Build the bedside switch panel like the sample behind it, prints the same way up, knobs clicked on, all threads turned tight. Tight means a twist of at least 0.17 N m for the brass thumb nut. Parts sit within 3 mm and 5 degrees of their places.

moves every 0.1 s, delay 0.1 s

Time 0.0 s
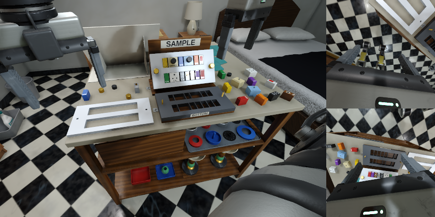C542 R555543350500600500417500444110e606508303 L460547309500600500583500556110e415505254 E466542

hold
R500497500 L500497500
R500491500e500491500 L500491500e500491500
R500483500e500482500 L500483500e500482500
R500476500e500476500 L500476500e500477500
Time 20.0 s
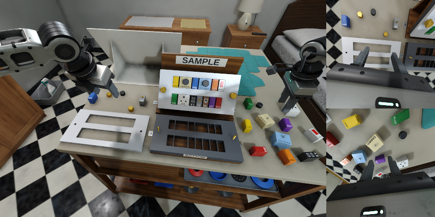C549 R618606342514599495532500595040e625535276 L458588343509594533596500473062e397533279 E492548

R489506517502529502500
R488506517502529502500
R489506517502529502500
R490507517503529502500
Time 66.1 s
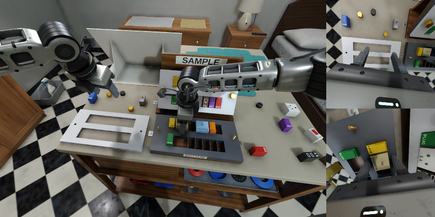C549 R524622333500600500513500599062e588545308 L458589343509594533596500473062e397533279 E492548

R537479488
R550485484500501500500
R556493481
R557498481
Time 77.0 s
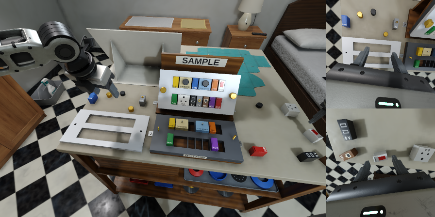C549 R650617323500600500479500598062e632536258 L458589343509594533596500473062e397533279 E492548

R500509500500501500500
R500517500
R500520499
R500517500
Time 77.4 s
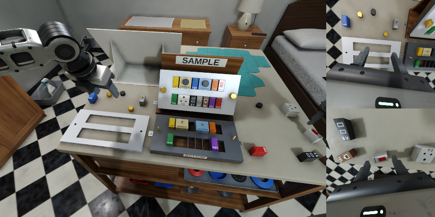C549 R650621323500600500480500598062e631537260 L458589343509594533596500473062e397533279 E492548

R501510500
hold
hold
hold
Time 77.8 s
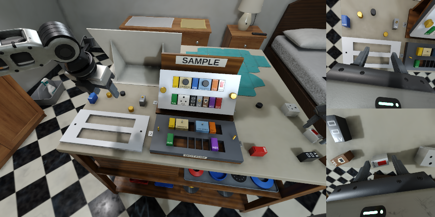C549 R650625323500600500479500598062e631538261 L458589343509594533596500473062e397533279 E492548

R500500500500500500460
R500500500500500500460
R500500500500500500460
R500500500500500500490
R499492500500500500490
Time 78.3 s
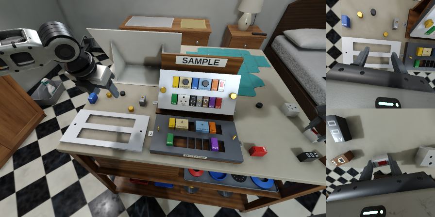C549 R650625323500600500479500598043e631538261 L458589343509594533596500473062e397533279 E492548

R498480500500500500490
R489468500500502500500
R474462501500504500500
R459468503500505500500
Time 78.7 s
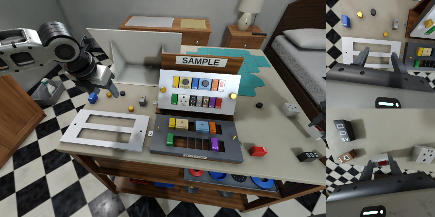C549 R648618323500600500480500598043e632536258 L458589343509594533596500473062e397533279 E492548

R448482503500506500500
R442494503500507500500
R440499503500507501500
R440500504500506501500
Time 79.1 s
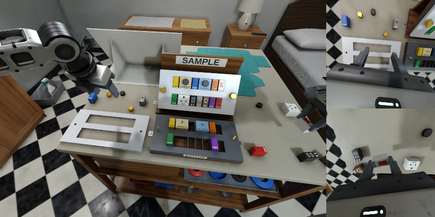C549 R628609324501600500489500599043e633535255 L458589343509594533596500473062e397533279 E492548

R440500504499506501500
R440500503500506500500
R440500503500507500500
R440500503500507500500e488504532
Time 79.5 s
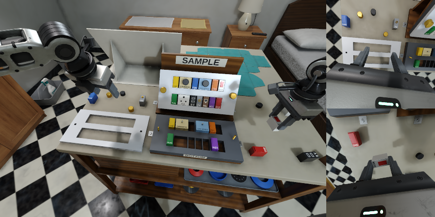C549 R602609326500600500498500600043e631536262 L458589343509594533596500473062e397533279 E492548

R440501504500506501500e485501535
R440500504500506501500e482503536
R440502503500507500500
R448505503500506500500
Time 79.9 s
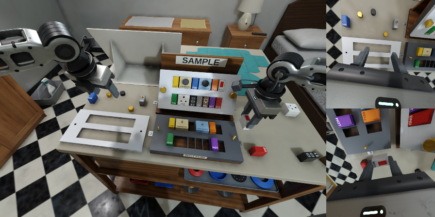C549 R577609328500600500507500600043e625538276 L458588343509594533596500473062e397533279 E492548

R462509502500504501500
R478509501500502501500
R491506500
hold
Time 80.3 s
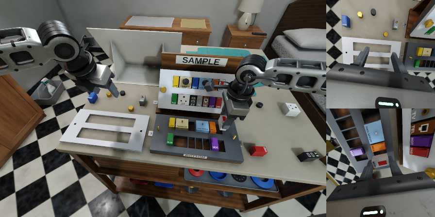C549 R560612328500600500513500599043e617541287 L458588343509594533596500473062e397533279 E492548

hold
hold
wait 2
R501502500500501500500
R502504500
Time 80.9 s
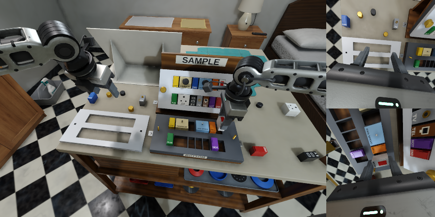C549 R559612328500600500513500599043e617541288 L458588343509594533596500473062e397533279 E492548

R502506500
R501506500
R500506500
R500505500
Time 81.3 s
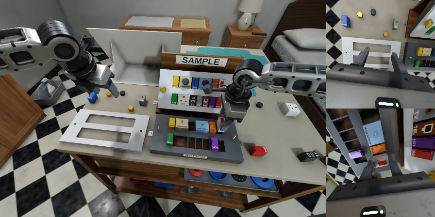C549 R560615328500600500514500599043e617542287 L458588343509594533596500473062e397533279 E492548

R500505500
R499506500
R499506500
R500506500
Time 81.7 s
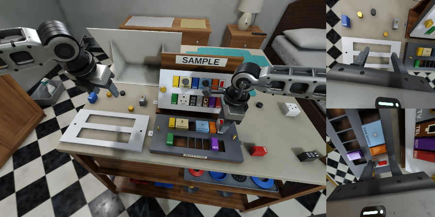C549 R560617328500600500514500599043e616543288 L458588343509594533596500473062e397533279 E492548

R501506500
R501506500
R501506500
R501506500
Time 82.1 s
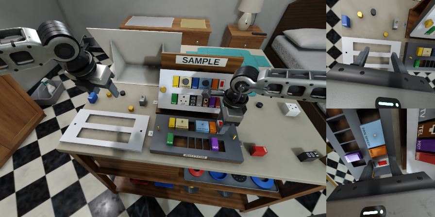C549 R560619329499600500514500599043e616543288 L458588343509594533596500473062e397533279 E492548

R501506500
R501506500
R501506500
R501505500
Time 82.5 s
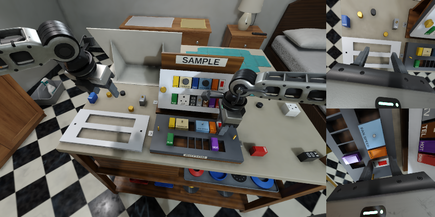C549 R560622329499600500514500599043e616544288 L458588343509594533596500473062e397533279 E492548

hold
R501502500
hold
hold
R500500500
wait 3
R500500500500500500519
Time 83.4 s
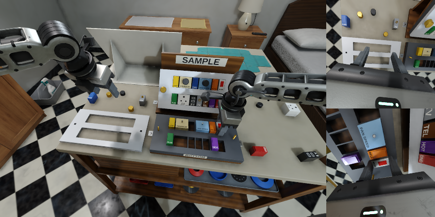C549 R560622329500600500514500599043e615545288 L458588343509594533596500473062e397533279 E492548

hold
hold
hold
R502497500
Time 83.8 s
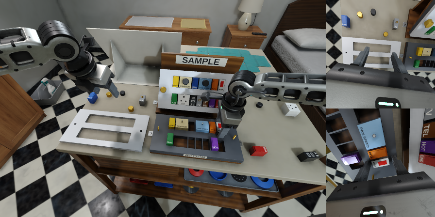C549 R560623329500600500514500599062e615545288 L458588343509594533596500473062e397533279 E492548

R507486501
R516477501500503500500
R532478502501514502500
R547485503501524504500
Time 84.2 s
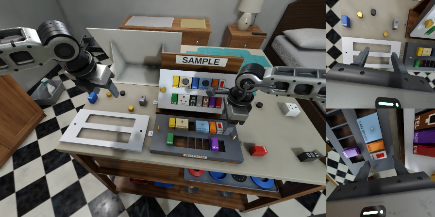C549 R564616329499600500518500598062e618543286 L458588343509594533596500473062e397533279 E492548

R555493505501528504500
R556498508502529504500
R555500512502529503500
R555500516503529503500
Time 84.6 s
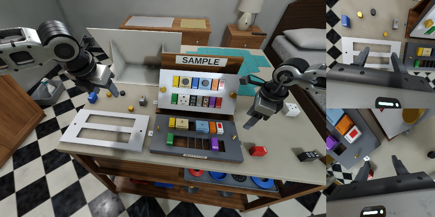C549 R587613331494600504556500583062e627539272 L458588343509594533596500473062e397533279 E492548

R554500520503529503500
R554500522503529503500
R553500524504529502500
R553500524505529501500
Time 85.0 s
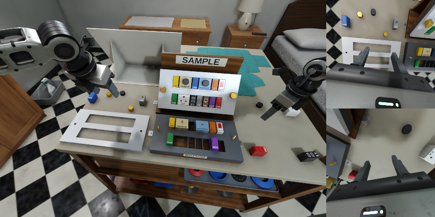C549 R611613340493599511586501552062e629538266 L458588343509594533596500473062e397533279 E492548

R553500524504529501500
R553500525504529501500e494501514
R553502525505529500500
R550503523505527499500
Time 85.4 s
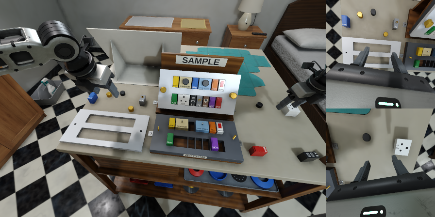C549 R633614350497598519599500511062e628539270 L458588343509594533596500473062e397533279 E492548

R539508517503520499500
R525510512502512499500
R511507506501505499500
hold
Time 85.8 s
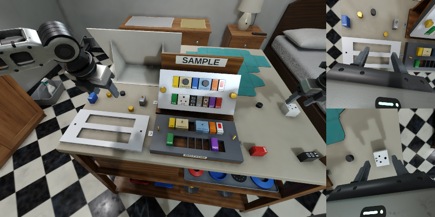C549 R648617356504597523599500485062e623542278 L458588343509594533596500473062e397533279 E492548

hold
R500509500
R500517500501500500500
R499520500
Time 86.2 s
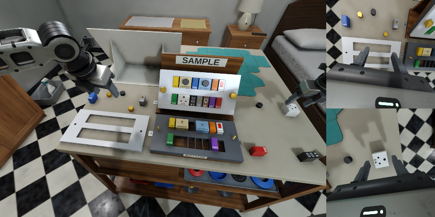C549 R648619356504597523599500485062e623543279 L458588343509594533596500473062e397533279 E492548

R500516500
R499509501
R500503500
hold
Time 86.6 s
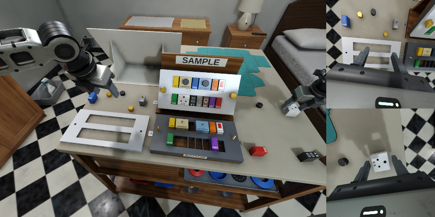C549 R648625357504597524599500485062e621546280 L458588343509594533596500473062e397533279 E492548

hold
R500500500500499500460
R500500500500499500460
R500500500500500500460
R500500500500500500490
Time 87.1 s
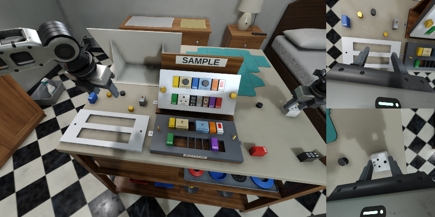C549 R648625356504597524599500486043e621546280 L458588343509594533596500473062e397533279 E492548

R499493500500500500490
R497480499500500501490
R487468494500496500500
R472463487500488500500
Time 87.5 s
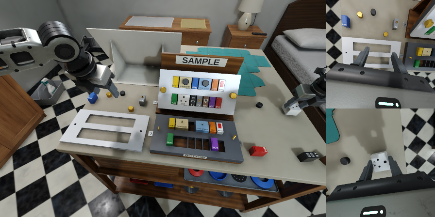C549 R647621356503597524599500486043e622545279 L458588343509594533596500473062e397533279 E492548

R459469480500482500500
R450482476499479501500
R444493475499479501500
R442498474500479501500
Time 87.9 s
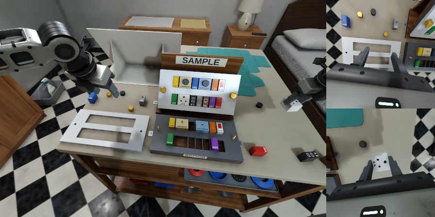C549 R632609349498597524600500508043e629538266 L458588343509594533596500473062e397533279 E492548

R443500473500479500500
R443501473499478500500
R443501473499478501500
R443501473499479501500
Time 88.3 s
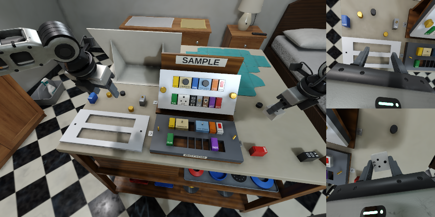C549 R608608338492597523592499538043e632536259 L458588343509594533596500473062e397533279 E492548

R443500473500479501500
R443500474500479500500
R442500476500479500500
R441500478499479500500e493505523
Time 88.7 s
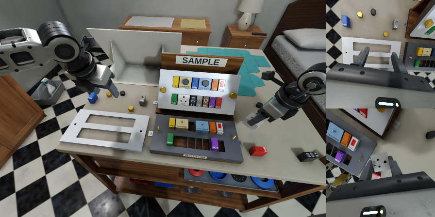C549 R584608327485597519576499565043e631536259 L458588343509594533596500473062e397533279 E492548

R441500481499479501500e489506530
R441500485500480501500e483507537
R440500489500480500500
R439500492500479500500
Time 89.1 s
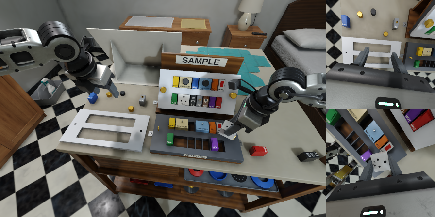C549 R558608319480597513553500585043e627539271 L458588343509594533596500473062e397533279 E492548

R438501494500479500500
R439502495500479500500
R447505496500482501500e461508538
R461509497500488501500
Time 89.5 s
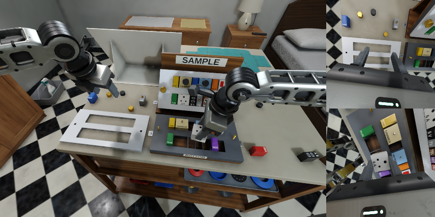C549 R532609316477597506525500597043e613544291 L458588343509594533596500473062e397533279 E492548

R477509498500493501500
R491505499
hold
hold
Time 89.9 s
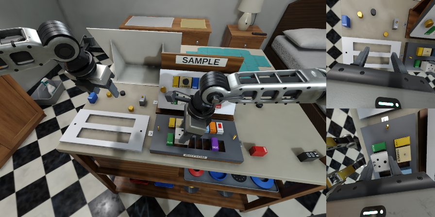C549 R521612315476597503512500599043e604546299 L458588343509594533596500473062e397533279 E492548

hold
R500500500
R500502500
R500504500500501500500
R500506500
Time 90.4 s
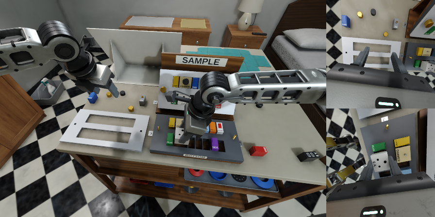C549 R521612315476597503513500599043e604547299 L458588343509594533596500473062e397533279 E492548

R500506500
R500506500
R500506500
R500506500
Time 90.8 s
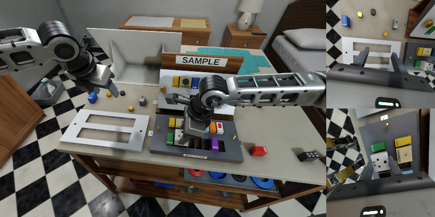C549 R521615316476597503513500599043e604548299 L458588343509594533596500473062e397533279 E492548

R500505500
R500505500
R500506500
R500506500
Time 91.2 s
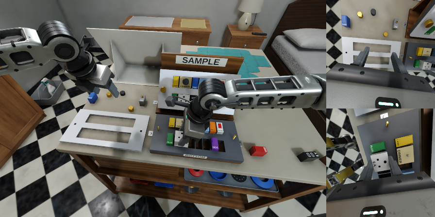C549 R521617316476597503513500599043e603549299 L458588343509594533596500473062e397533279 E492548

R501506500
R501506500500500499500
R501506500
R501506500
